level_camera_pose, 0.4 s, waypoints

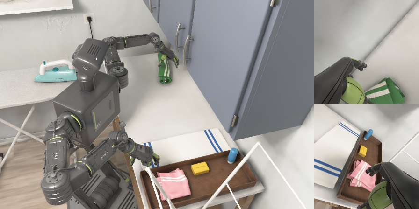R -23 1060 747, 0 100 0, 99 0 12, 94, tips 15 -7 124, 24 102 125, 7 102 126, -10 40 66, -22 39 60. L 115 1106 1574, 0 100 -2, -100 -1 -2, 96, tips 15 13 123, 23 -106 124, 7 -106 125, -10 -40 66, -21 -39 59. Base. Camera 1228, 2 68 73, 100 -4 0
R494765437500600500599500512094t500500500i500500500m500500500r500500500l500500500 L529777644500600498400499498096t500500500i500500500m500500500r500500500l500500500 B500500500

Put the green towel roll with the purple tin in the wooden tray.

L525780668499600498400499495096r500499500
